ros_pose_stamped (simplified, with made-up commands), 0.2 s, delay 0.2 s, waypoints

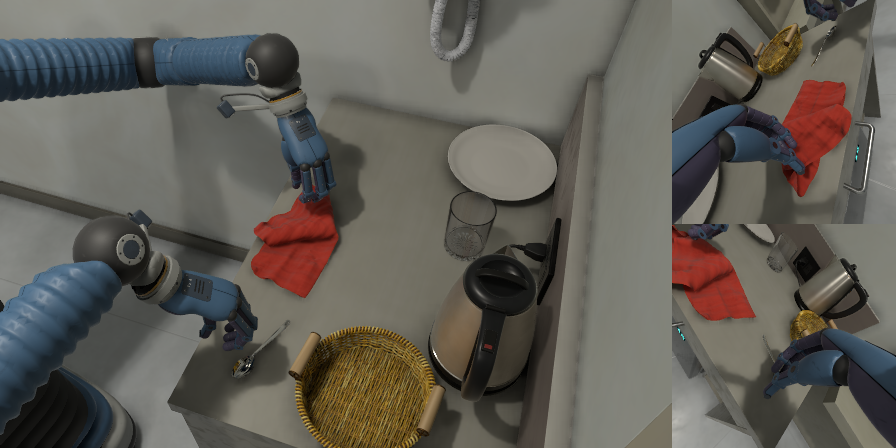R 639 230 827, -4 -3 -100, 87 49 -5, 20, tips 15 24 144, 23 59 142, 6 59 142, -11 60 137. L 597 547 819, -4 3 -100, -89 45 5, 20, tips 15 -24 145, 23 -59 142, 6 -59 142, -10 -60 138. Camera 1013 -76 1613, -31 56 -77, 88 48 -1
right_pose: {position: {x: 0.6391, y: 0.2298, z: 0.8270}, orientation: {x: -0.506, y: -0.862, z: 0.021, w: 0.011}}
right_gripper: {position: 0.0201}
right_thumb: {thumb_x: 0.0147, thumb_y: 0.0239, thumb_z: 0.1444}
right_index: {index_x: 0.0229, index_y: 0.0589, index_z: 0.1420}
right_middle: {middle_x: 0.0063, middle_y: 0.0590, middle_z: 0.1419}
right_ring: {ring_x: -0.0106, ring_y: 0.0599, ring_z: 0.1375}
left_pose: {position: {x: 0.5974, y: 0.5472, z: 0.8186}, orientation: {x: 0.522, y: -0.853, z: -0.023, w: 0.010}}
left_gripper: {position: 0.0202}
left_thumb: {thumb_x: 0.0152, thumb_y: -0.0239, thumb_z: 0.1446}
left_index: {index_x: 0.0234, index_y: -0.0591, index_z: 0.1423}
left_middle: {middle_x: 0.0060, middle_y: -0.0593, middle_z: 0.1423}
left_ring: {ring_x: -0.0105, ring_y: -0.0599, ring_z: 0.1377}

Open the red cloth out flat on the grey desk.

right_pose: {position: {x: 0.6392, y: 0.2299, z: 0.8269}, orientation: {x: -0.506, y: -0.862, z: 0.021, w: 0.011}}
right_gripper: {position: 0.0196}
right_thumb: {thumb_x: 0.0148, thumb_y: 0.0236, thumb_z: 0.1443}
right_index: {index_x: 0.0235, index_y: 0.0593, index_z: 0.1424}
right_middle: {middle_x: 0.0063, middle_y: 0.0589, middle_z: 0.1419}
right_ring: {ring_x: -0.0105, ring_y: 0.0602, ring_z: 0.1375}
left_pose: {position: {x: 0.5946, y: 0.5144, z: 0.8186}, orientation: {x: 0.638, y: -0.770, z: -0.017, w: 0.012}}
left_gripper: {position: 0.0203}
left_thumb: {thumb_x: 0.0152, thumb_y: -0.0236, thumb_z: 0.1446}
left_index: {index_x: 0.0227, index_y: -0.0591, index_z: 0.1414}
left_middle: {middle_x: 0.0062, middle_y: -0.0594, middle_z: 0.1419}
left_ring: {ring_x: -0.0105, ring_y: -0.0599, ring_z: 0.1378}
